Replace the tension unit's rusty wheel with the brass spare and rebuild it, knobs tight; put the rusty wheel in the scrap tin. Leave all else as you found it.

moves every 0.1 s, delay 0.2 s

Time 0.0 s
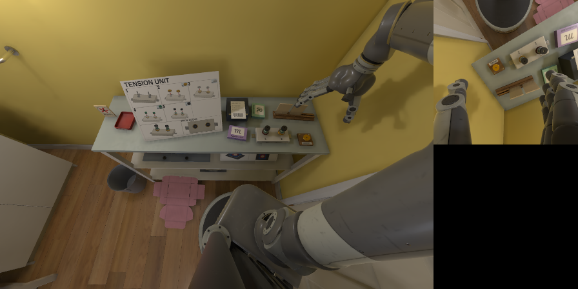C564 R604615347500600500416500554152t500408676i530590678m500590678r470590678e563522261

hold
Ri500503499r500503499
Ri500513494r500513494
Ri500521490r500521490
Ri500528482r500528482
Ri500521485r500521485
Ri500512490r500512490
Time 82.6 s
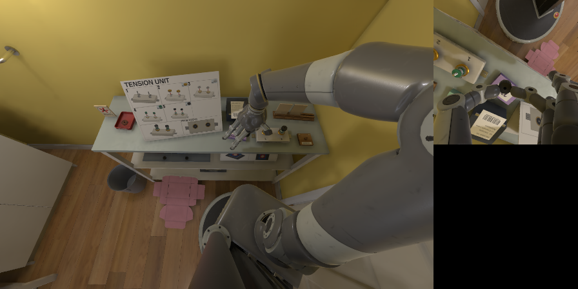C564 R540651343499600500417500444019t500477658i530595676m500519660r470602674e558522266

R541500517501474499500
R536500515501483499500
R529502512500492499500
R519506508
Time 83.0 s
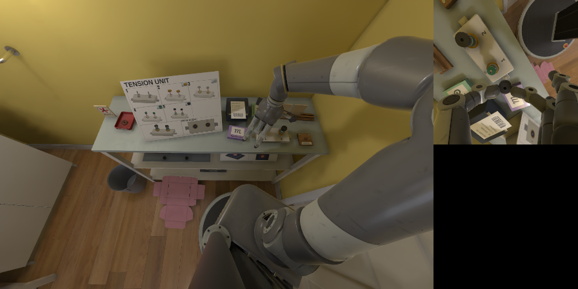C564 R556651349499600500441500419019t500477658i530595676m500519660r470602674e564524269

R510509504
R504506501
hold
hold
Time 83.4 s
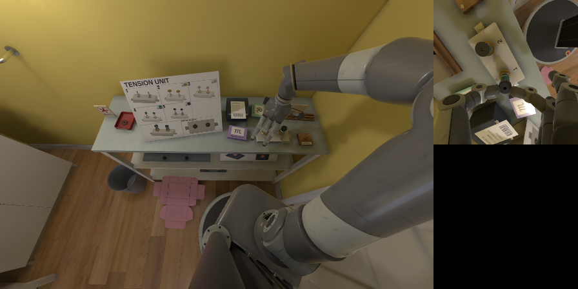C564 R563654352500600500444500417019t500477658i530595676m500519660r470602674e569526273

hold
R500501500
R500502500
R500503500
R500503500
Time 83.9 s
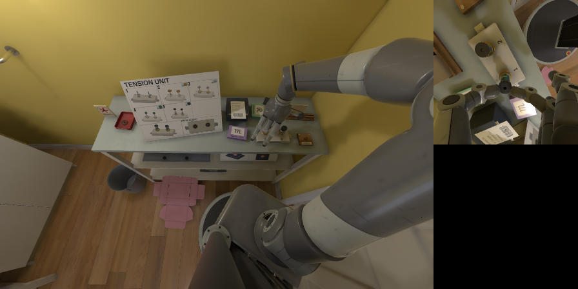C564 R563654352500600500444500417019t500477658i530595676m500519660r470602674e569526273

R500503500
R500503500
R500504499
R500504499
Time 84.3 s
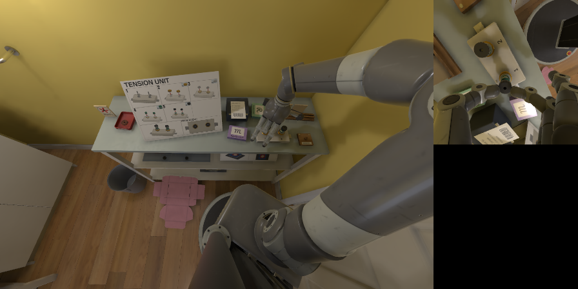C564 R563656352500600500444500417019t500477658i530595676m500519660r470602674e570527274

R500502500
hold
hold
R501501501500502500500
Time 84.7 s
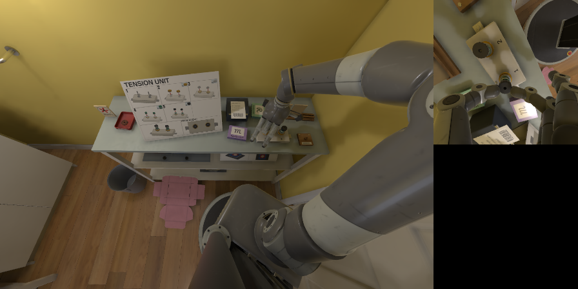C564 R563657352500600500444500417019t500477658i530595676m500519660r470602674e570527275

R501501501500507500500
R501501502500524500500
R501501501500542500500
R501501501500550500500t500509495m500485493
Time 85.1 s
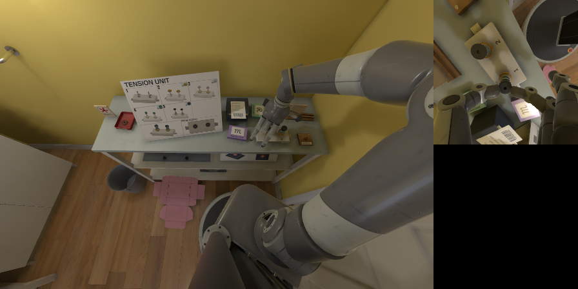C563 R563657353500600500431500428019t500477658i530595676m500519660r470602674e569527275

R501501501500548500500t500507497m500488495r500505497
R501501501500529500500t500502499m500496499r500502499
Rt500499500m500501500r500501500
R501501500500499500500t500498500m500502500r500499500
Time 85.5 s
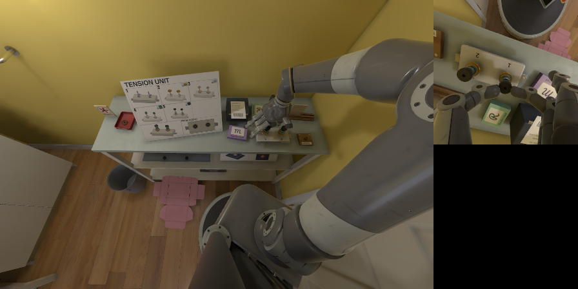C564 R563657353500600500402500480019t500477658i530595676m500519660r470602674e566527276

R501501500500494500500t500496500m500504500
R500500500500483500500t500495500m500505500r500498501
R500500500501472500500i500514493m500505500r500510494
R500500500501468500500i500517491r500516489
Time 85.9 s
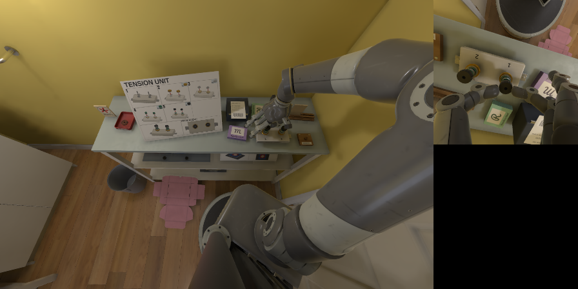C564 R563657353500600500404500470025t500474658i530595676m500523660r470601674e567527276

R500500500500469500500t500499500i500517490r500518488
R500503500500474500500i500516489r500513490
R500507500500480500500t500501500i500514490m500499500r500510492
R500509500500483500500i500511492
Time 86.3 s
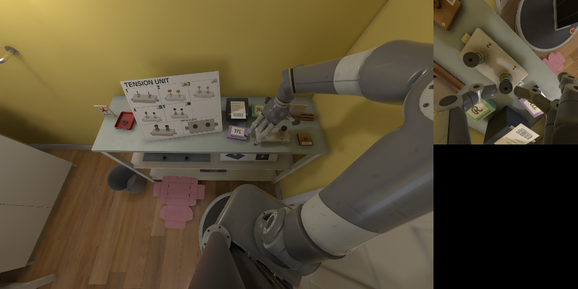C564 R563658353500600500427500431031t500472658i530613666m500526660r470619662e570527275

R500509501500485500500i500506495r500504496
R502505503500491500500
R503502506i500501499
R500501510i500502498
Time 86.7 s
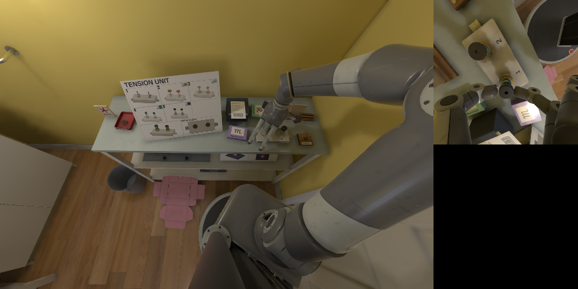C564 R564661353500600500444500417029t500473658i530623659m500525660r470623658e572529278

R497501513m500497499
R497500516m500494499
R498500515i500503497m500492498
R490500500m500491497
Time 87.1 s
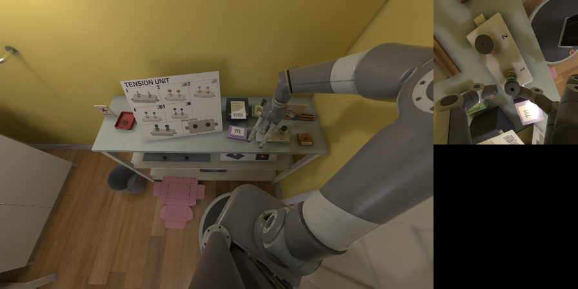C563 R563661358500600500444500417034t500473658i530622659m500530662r470624657e573531282

R481500483m500492497
R482499473m500497499
R492499475m500502501
R503500489
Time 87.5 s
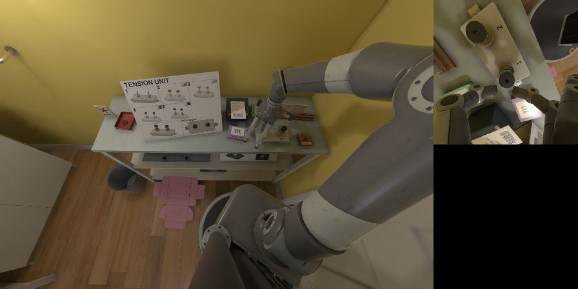C564 R557661353500600500444500417025t500473658i530622659m500521659r470624657e570529279

R510501499
R517501500t500504498
R520501497
R517501489t500505498
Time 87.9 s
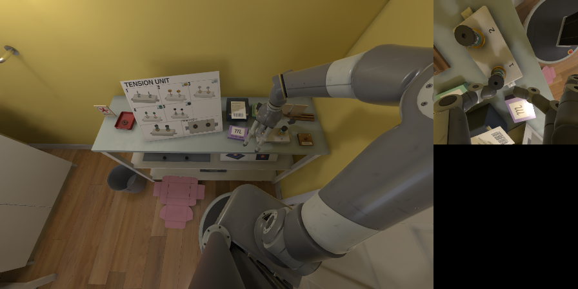C564 R559661352500600500445500417030t500470659i530622659m500524660r470624657e570528277

R512500482
R504500479t500507498
R500501482500500500500
R507500500t500509497
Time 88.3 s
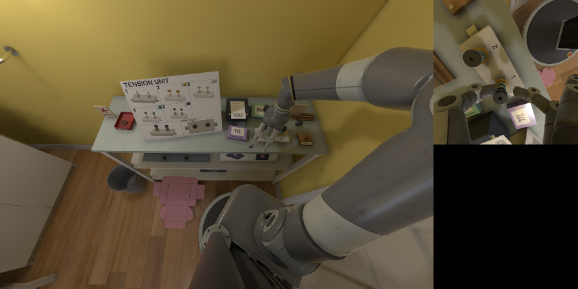C564 R565661347500600500444500417032t500469659i530622659m500524660r470624657e570527273

R516500520t500508497
R514500529
R506501526t500499501
R497500512t500496501
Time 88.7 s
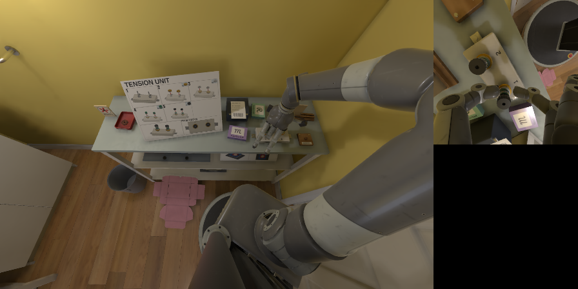C564 R569661350500600500444500417024t500477656i530622659m500524660r470624657e572528274

R491499503
R485500501t500497501m500493499
R483500504m500492498
R487500509m500491498
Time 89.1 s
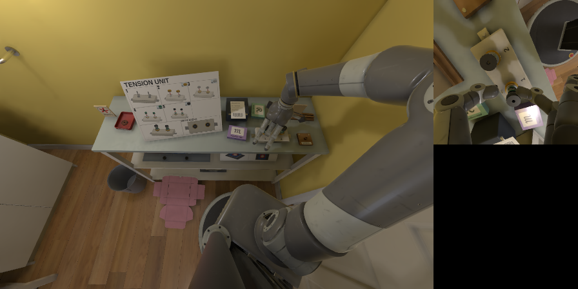C563 R568661354500600500445500417032t500474657i530622659m500530661r470624657e574530278

R492500514m500491497
R496500517m500490497
R499500515m500490496
R491500500m500489496
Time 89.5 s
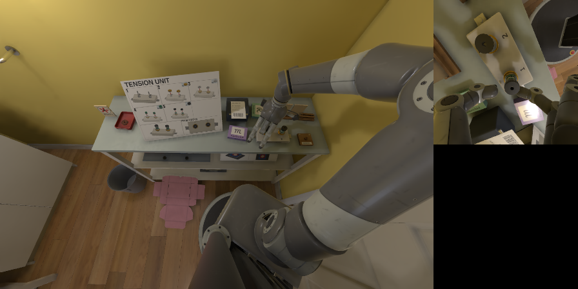C564 R562661358500600500444500417032t500473658i530622659m500529661r470624657e573531282

R482499482
R483499473m500498499
R492500475m500504502
R502500489m500506502
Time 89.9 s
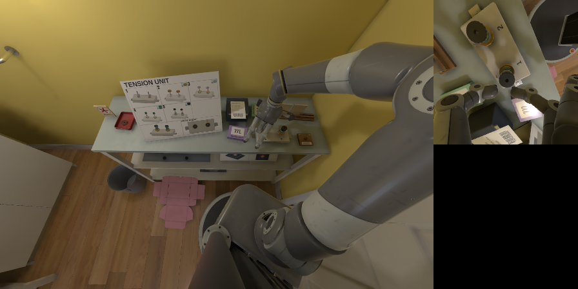C563 R557661353500600500444501417022t500473658i530622659m500519658r470624657e570529279

R510501499
R517501500
R520501499t500503498
R516501499t500504498
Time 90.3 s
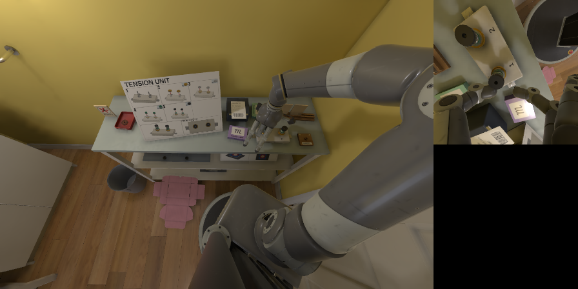C564 R559661352500600500445501416030t500471659i530622659m500524660r470624657e570528276

R509501502t500505498e501501502
R504501503
hold
Rt500500501
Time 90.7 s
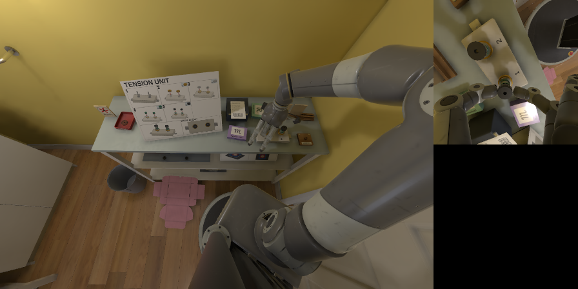C564 R563661353500600500444500417027t500474657i530622659m500524660r470624657e572529278

Rt500499501
R498500501
R487500505
R477501506
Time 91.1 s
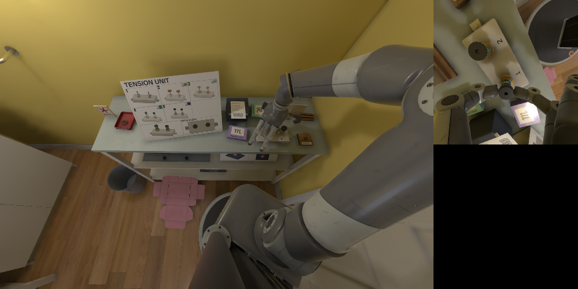C564 R563661353500600500444500417027t500474658i530622659m500524660r470624657e571529278

R480501494
R492500483
R503499489
R510500500
